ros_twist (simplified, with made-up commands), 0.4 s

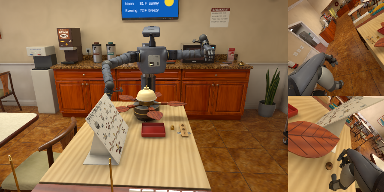R 653 -533 824, -1 0 -100, 88 -47 0, 29, tips 16 16 107, 16 77 107, 6 43 75, -10 40 66, -22 39 60. L 520 370 1178, 18 0 -98, -98 0 -18, 54, tips 14 -12 124, 24 -81 125, 6 -81 125, -10 -40 66, -21 -39 60. Base. Camera 2085 -605 1437, -92 23 -32, 25 97 -1

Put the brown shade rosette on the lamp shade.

right_twist: {linear: {x: 0.027, y: -0.024, z: -0.038}, angular: {x: 0.01, y: 0.00, z: -0.03}}
right_gripper: {position: 0.029}
right_thumb: {thumb_x: 0.000, thumb_y: 0.000, thumb_z: 0.000}
right_index: {index_x: 0.000, index_y: 0.000, index_z: 0.000}
right_middle: {middle_x: 0.000, middle_y: 0.000, middle_z: 0.000}
right_ring: {ring_x: 0.000, ring_y: 0.000, ring_z: 0.000}
right_little: {little_x: 0.000, little_y: 0.000, little_z: 0.000}
left_twist: {linear: {x: 0.000, y: 0.000, z: 0.000}, angular: {x: 0.00, y: 0.00, z: 0.00}}
left_gripper: {position: 0.054}
left_thumb: {thumb_x: 0.000, thumb_y: 0.000, thumb_z: 0.000}
left_index: {index_x: 0.000, index_y: 0.000, index_z: 0.000}
left_middle: {middle_x: 0.000, middle_y: 0.000, middle_z: 0.000}
left_ring: {ring_x: 0.000, ring_y: 0.000, ring_z: 0.000}
left_little: {little_x: 0.000, little_y: 0.000, little_z: 0.000}
cmd_vel: {linear: {x: 0.000, y: 0.000}, angular: {z: 0.000}}
